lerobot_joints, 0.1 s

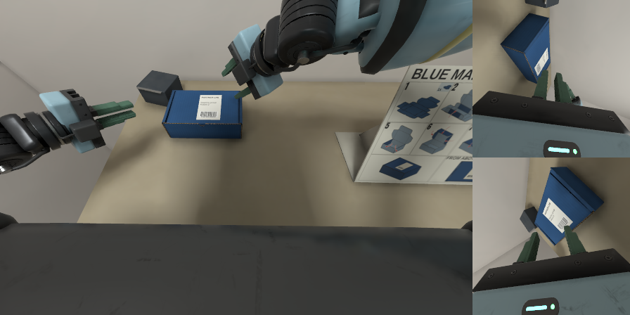R joints 149 26 -112 109 -102 40 139, 559 12 202, 48 48 -73, -52 -52 -68, 50. L joints 68 90 -47 136 -132 15 127, 489 266 178, 75 -58 -33, 27 -20 94, 14. Torso joints 342. Base. Head 1 60. Camera 202 1 446, 51 1 -86, 1 -100 0
{"right_j1.pos": 148.8, "right_j2.pos": 25.6, "right_j3.pos": -111.6, "right_j4.pos": 108.9, "right_j5.pos": -101.6, "right_j6.pos": 40.5, "right_j7.pos": 139.2, "right_grip.pos": 45, "left_j1.pos": 68.0, "left_j2.pos": 90.5, "left_j3.pos": -46.9, "left_j4.pos": 136.3, "left_j5.pos": -131.9, "left_j6.pos": 14.8, "left_j7.pos": 127.2, "left_grip.pos": 13, "t1.pos": 342.5, "forward.pos": 0.0, "left.pos": 0.0, "turn_left.pos": 0.0, "pan.pos": 0.7, "tilt.pos": 59.6}

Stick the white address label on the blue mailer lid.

{"right_j1.pos": 150.8, "right_j2.pos": 33.6, "right_j3.pos": -112.2, "right_j4.pos": 118.5, "right_j5.pos": -103.5, "right_j6.pos": 41.7, "right_j7.pos": 140.8, "right_grip.pos": 45, "left_j1.pos": 68.1, "left_j2.pos": 90.5, "left_j3.pos": -46.8, "left_j4.pos": 136.4, "left_j5.pos": -131.6, "left_j6.pos": 14.9, "left_j7.pos": 127.1, "left_grip.pos": 13, "t1.pos": 341.4, "forward.pos": 0.0, "left.pos": 0.2, "turn_left.pos": 0.0, "pan.pos": 0.7, "tilt.pos": 59.6}
